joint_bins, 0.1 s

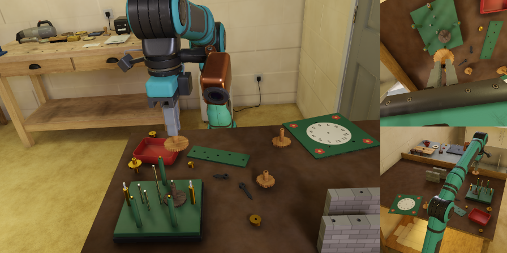R joints 0 21 53 0 106 -91, 834 1 1145, 0 0 -100, -100 -1 0, 11. Base. Camera 1335 163 1453, -83 -21 -51, -19 98 -10

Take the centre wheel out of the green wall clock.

121 127 130 127 127 131 0 128 128 128
